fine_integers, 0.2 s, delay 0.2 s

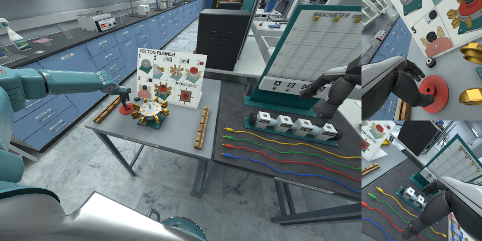R 497 -222 1147, 0 0 -100, 100 0 0, 96, tips 15 -12 123, 21 106 124, 4 106 125. L 571 522 901, -1 0 -100, -87 -49 0, 49, tips 15 -15 124, 21 -79 125, 4 -79 125. Base. Camera 141 27 1366, 64 23 -74, 34 -94 0
49679,-22202,114737,22224,22200,-3,9600,1505,-1201,12308,2121,10562,12425,405,10631,12533,57060,52211,90062,27125,-15842,-94,4916,1451,-1478,12438,2087,-7878,12535,360,-7909,12521,0,0,0

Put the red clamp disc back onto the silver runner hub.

49661,-22209,114746,22226,22205,-1,9600,1500,-1198,12309,2123,10560,12426,403,10630,12534,57115,52360,89605,27118,-15958,-76,4945,1468,-1519,12438,2083,-7841,12537,364,-7856,12516,-5,15,0
